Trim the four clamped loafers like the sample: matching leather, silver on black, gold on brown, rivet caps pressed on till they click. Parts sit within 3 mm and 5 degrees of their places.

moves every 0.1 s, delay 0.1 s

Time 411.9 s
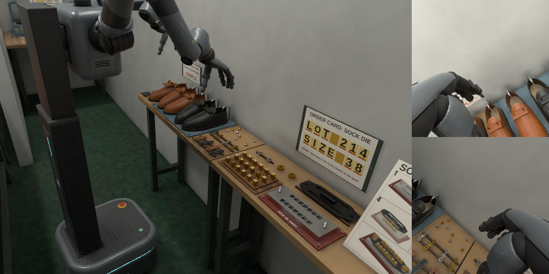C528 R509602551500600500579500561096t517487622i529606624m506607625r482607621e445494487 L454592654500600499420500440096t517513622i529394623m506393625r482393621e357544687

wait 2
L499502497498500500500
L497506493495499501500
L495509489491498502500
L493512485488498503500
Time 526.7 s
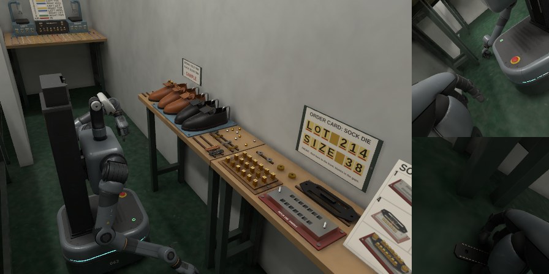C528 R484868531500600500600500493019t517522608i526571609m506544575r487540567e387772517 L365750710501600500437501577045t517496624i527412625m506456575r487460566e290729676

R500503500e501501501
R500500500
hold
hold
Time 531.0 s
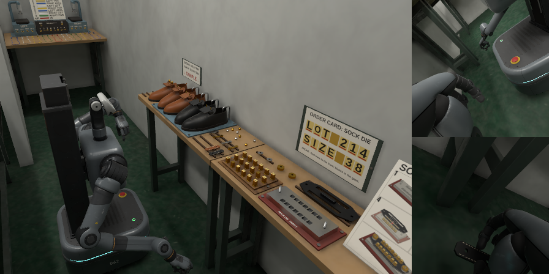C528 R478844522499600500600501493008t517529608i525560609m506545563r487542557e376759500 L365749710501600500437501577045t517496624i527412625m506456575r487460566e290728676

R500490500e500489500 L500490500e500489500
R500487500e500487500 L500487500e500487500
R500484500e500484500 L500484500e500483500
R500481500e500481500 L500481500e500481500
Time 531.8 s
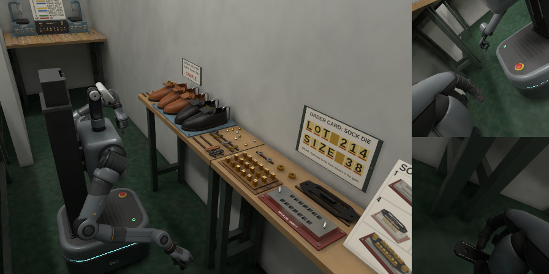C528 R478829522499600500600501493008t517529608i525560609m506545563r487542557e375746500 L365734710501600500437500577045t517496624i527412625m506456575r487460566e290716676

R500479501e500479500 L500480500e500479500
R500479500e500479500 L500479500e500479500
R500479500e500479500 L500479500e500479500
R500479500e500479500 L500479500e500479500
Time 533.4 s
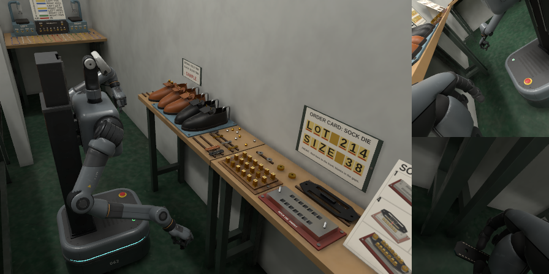C528 R478791522499600500600501493008t517528608i525560609m506545563r486543557e375707499 L365697710501600500437501577045t517496624i527412625m506456575r487460566e290677677

R500478500e500479500 L500479500e500479500
R500479500e500479500 L500479499e500479500
R500480500e500479500 L500480499e500479500
R500479500e500479500 L500479500e500479500
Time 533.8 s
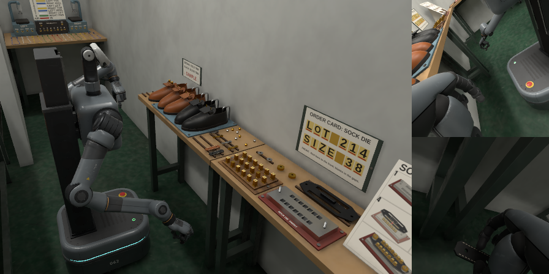C528 R478782522499600500600501493008t517528608i525560609m506545563r486543557e375698499 L365688710501600500437501577045t517496624i527412625m506456575r487460566e290668676

R500478500e500479500 L500478500e500479501
R500479500e500479500 L500479500e500479500
R500480500e500479500 L500479500e500479500
R500479500e500479500 L500479500e500479500
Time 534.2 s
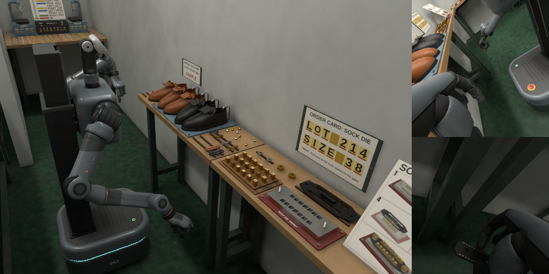C528 R478773522499600500600501493008t517528608i525560609m506545563r486543557e375689499 L365678710501600500437501577045t517496624i527412625m506456575r487460566e290659676

R500479500e500479500 L500479500e500479500
R500480500e500479500 L500480500e500479500
R500479500e500479500 L500479500e500479500
R500478500e500479500 L500479500e500479500
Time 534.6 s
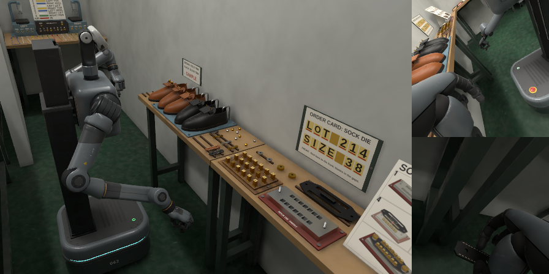C528 R478764522499600500600501493008t517528608i525560609m506545563r486543557e375680499 L365669710501600500437501577045t517496624i527412625m506456575r487460566e290650676

R500479500e500479500 L500479500e500479500
R500479500e500479500 L500479500e500479500
R500479500e500479500 L500479500e500479500
R500480500e500480500 L500480500e500479500
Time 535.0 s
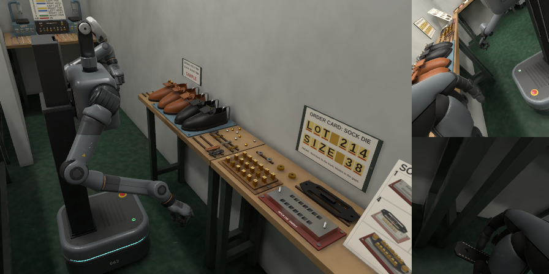C528 R478756522499600500600501493008t517528608i525560609m506545563r486543557e375673499 L365661710501600500437501577045t517496624i527412625m506456575r487460566e290643676

R500480500e500480500 L500480500e500480500
R500481500e500481501 L500481500e500481500
R500484500e501482502 L500484500e500481499
R500488500e501484502 L500488500e500483498
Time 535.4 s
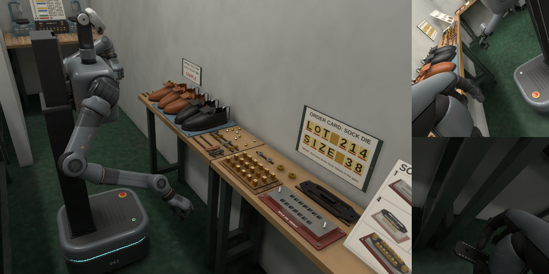C528 R478747522499600500600501493008t517528608i525560609m506545563r486543557e375663500 L365652710501600500437501577045t517496624i527412625m506456575r487460566e290632676

R500491500e501489501 L500491500e500488499
R500495500e500494500 L500494500e500494500
hold
hold
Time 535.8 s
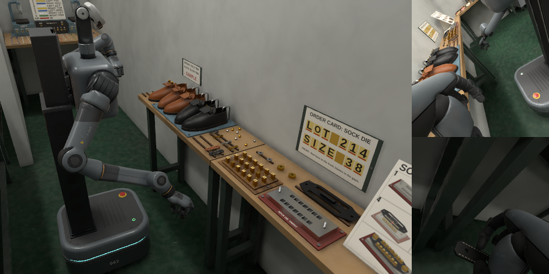C528 R478745522499600500600501493008t517528608i525560609m506545563r486543557e376660500 L365650710501600500437501577045t517496624i527412625m506456575r487460566e290629676

hold
Re497503506
R500499500e492508517
Re490511525
Re490512529
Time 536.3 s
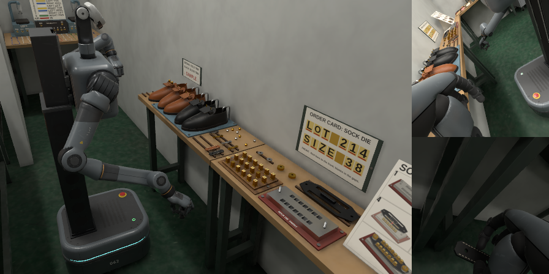C528 R478744522499600500600501493008t517528608i525560609m506545563r486543557e373662506 L365650710501600500437501577045t517496624i527412625m506456575r487460566e290629676

Re492512530
Re494510528
hold
hold
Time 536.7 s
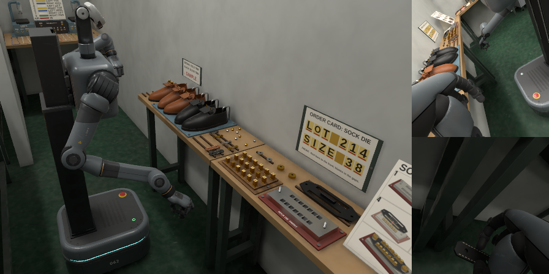C528 R478745522499600500600501493008t517528608i525560609m506545563r486543557e370666516 L365650710501600500437501577045t517496624i527412625m506456575r487460566e290629676

hold
R501498500
R503492497
R506485494e502496487
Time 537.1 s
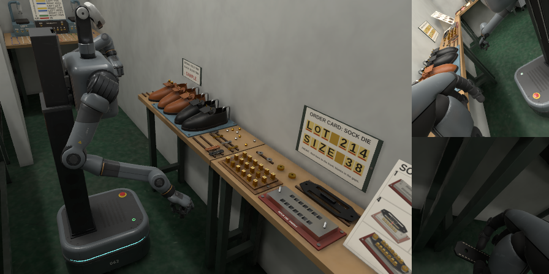C528 R478743522499600500600501493008t517528608i525560609m506545563r486543557e371666516 L365650710501600500437501577045t517496624i527412625m506456575r487460566e290629676

R510476490e504494482
R513469487e506493480
R516462484e508491477
R518456482e511490474
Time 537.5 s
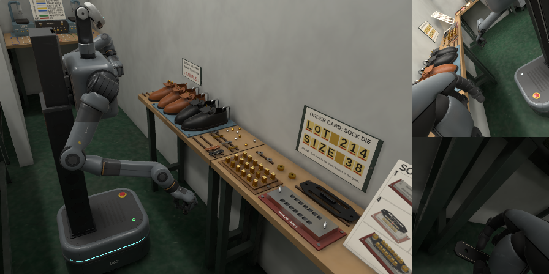C528 R484730516499600500600500493008t517528608i525560609m506545563r486543557e373663507 L365650710501600500437501577045t517496624i527412625m506456575r487460566e290629676

R519452482e513489474
R518450483e514488475
R516449485e513487476
R514448487
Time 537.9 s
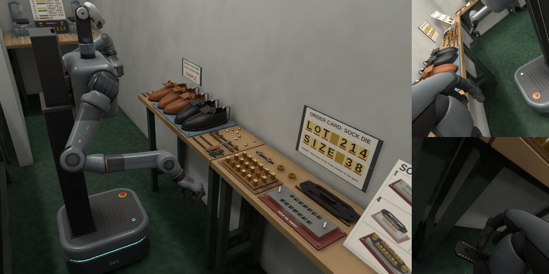C528 R491712510500600500600500493008t517528608i525560609m506545563r486543557e377659499 L365650710501600500437501577045t517496624i527412625m506456575r487460566e290629676

R511446490
R508445492
R506445495
R504445498
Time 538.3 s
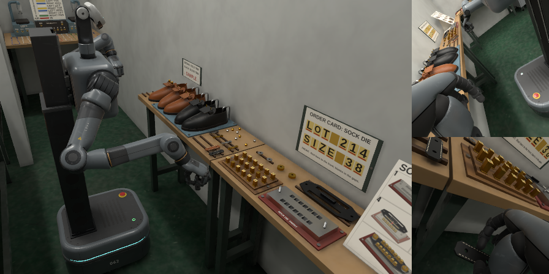C528 R495685505500600500600500493008t517528608i525560609m506545563r486543557e384653489 L365650710501600500437501577045t517496624i527412625m506456575r487460566e290629676

R504445503
R505446509
R508450518e531490487
R512454526e539489488
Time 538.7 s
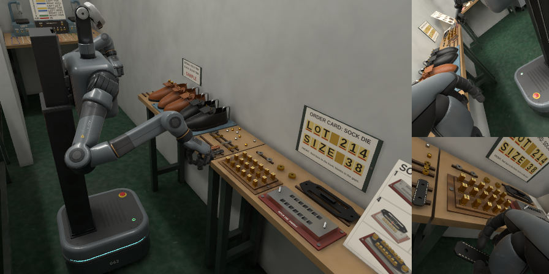C528 R497662509500600500600500493008t517528608i525560609m506545563r486543557e394649484 L365650710501600500437501577045t517496624i527412625m506456575r487460566e290629676

R516462535e546489491
R519470541e549482491
R521479545500499500500e549477493
R522484548500497500500
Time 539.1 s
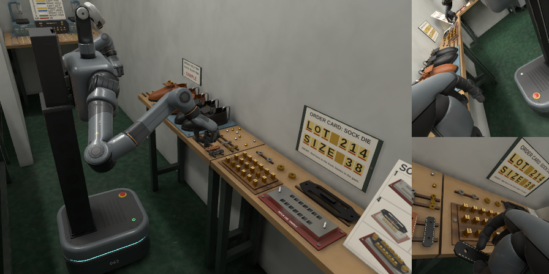C528 R504650524499600500600501493008t517528608i525560609m506545563r486543557e410644481 L365650710501600500437501577045t517496624i527412625m506456575r487460566e290629676

R521486549500495500500
R520487550500493500500
R517488551501492499500
R513489552501492499500
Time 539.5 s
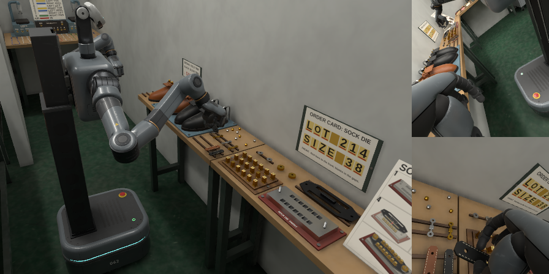C528 R513643548499600499600501503008t517528608i525560609m506545563r486543557e436632484 L365650710501600500437500577045t517496624i527412625m506456575r487460566e290629676

R508490554501492500500
R504492555500491500500
R499494556501491499500
R495495556501490499500
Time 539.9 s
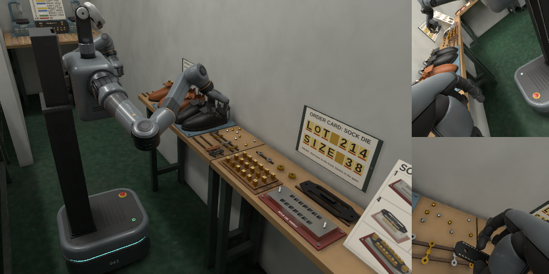C528 R515639572500600498599501515008t517528608i525560609m506545563r486543557e452625493 L365650710501600500437500577045t517496624i527412625m506456575r487460566e290629676

R490497556501490500500
R487498556501491500500t503507497
R485498556501491500500
R485498555501492500500
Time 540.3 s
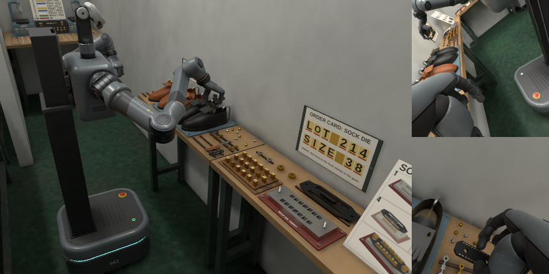C528 R510638593500600498597501526008t517528608i525560609m506545563r486543557e462626504 L365650710501600500437500577045t517496624i527412625m506456575r487460566e290629676

R485498555501493500500
R486498554500494500500
R486500552500496500500
R487503549
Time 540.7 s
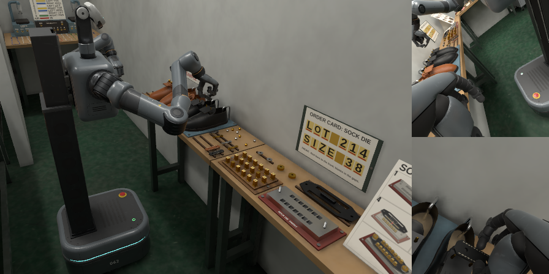C528 R504637616500600498594501535008t518528609i525560609m506545563r486543557e471627523 L365650710501600500437500577045t517496624i527412625m506456575r487460566e290629676

R489507542
R491510532
R495513518
R498514507e499503501
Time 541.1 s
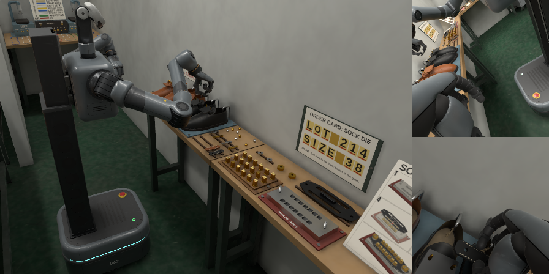C528 R499642633500600498593501536008t518528609i525560609m506545563r486543557e474629540 L365650710501600500437501577045t517496624i527412625m506456575r487460566e290629676

R499509502
R500503500
hold
hold
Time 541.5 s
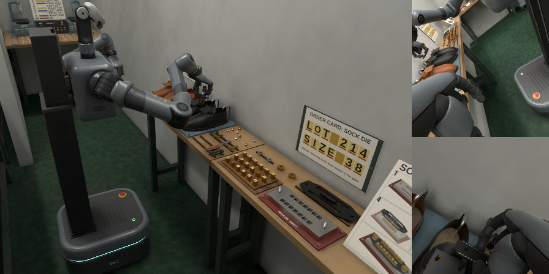C528 R499644633500600498593501536008t518528609i525560609m506545563r486543557e474629540 L365650710501600500437501577045t517496624i527412625m506456575r487460566e290629676

R496502503501499500500
R491504506500498500500
R488505508500497500500
R488505508500497500500
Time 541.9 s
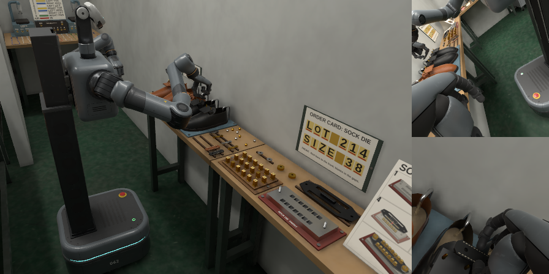C528 R495645636500600499592501539008t518528609i525560609m506545563r486543557e473630541 L365650710501600500437501577045t517496624i527412625m506456575r487460566e290629676

R491506506500498501500
R494506504
R497504502
hold
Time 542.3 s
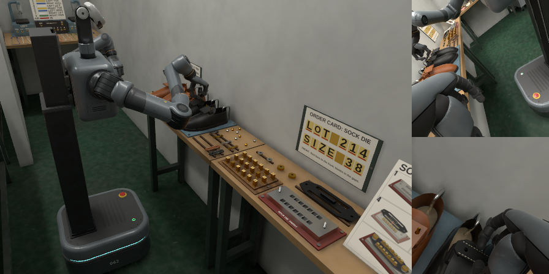C528 R493648638499600499592501540008t518528609i525560609m506545563r486543557e473631542 L365650710501600500437501577045t517496624i527412625m506456575r487460566e290629676

hold
R500500500t501508497
R500502500
R499503500500499500500
R499504500
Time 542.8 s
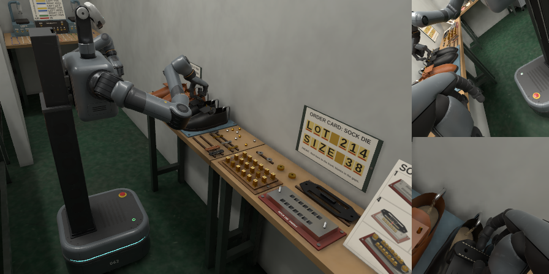C528 R492648638499600499591501541008t517528608i525560609m506545563r486543557e473632542 L365650710501600500437501577045t517496624i527412625m506456575r487460566e290629676

R500505500
R500505500
R500505500
R500505500
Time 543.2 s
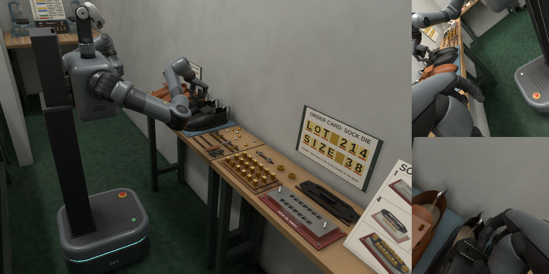C528 R492650638499600499591501541008t517528608i525560609m506545563r486543557e472632542 L365650710501600500437501577045t517496624i527412625m506456575r487460566e290629676

R500506499
R500505499
R500505500
hold
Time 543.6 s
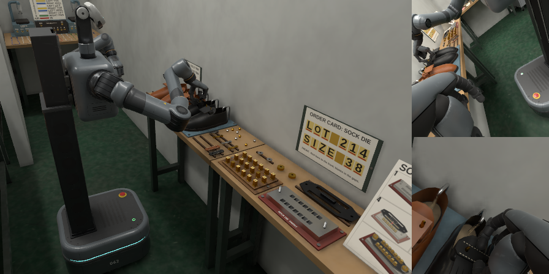C528 R492652638499600499591501541008t517528608i525560609m506545563r486543557e472633541 L365650710501600500437501577045t517496624i527412625m506456575r487460566e290629676

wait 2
Rt501504498i500497498
Rt500500501i500500501
Rt500499500i500501500
Rt500498500i500502500
Rt500497500i500503500
Rt500496500i500504500
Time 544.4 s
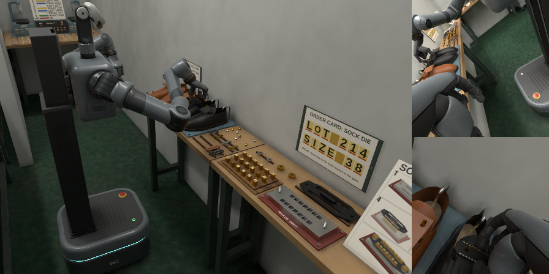C528 R492653638499600499591501541010t517527608i525562609m506545563r486543557e472634541 L365650710501600500437501577045t517496624i527412625m506456575r487460566e290629676

Rt500492501i501509500m500499504r500499504
Rt500495500m500498507r500499505
Rt500498499m500498507r500499505
Rt500501499m500500506r500499505
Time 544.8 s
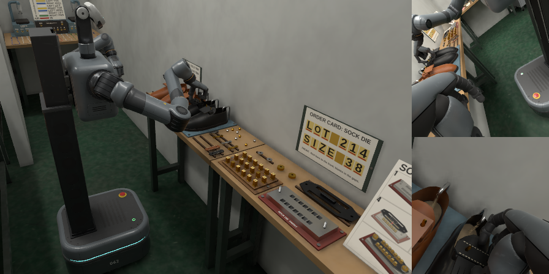C528 R492653638499600499591501541020t517521608i526570609m506543569r487542561e472634541 L365650710501600500437501577045t517496624i527412625m506456575r487460566e290629676

Rm500501505r500499504
Rr500499504
hold
Rm500500501
R500497500
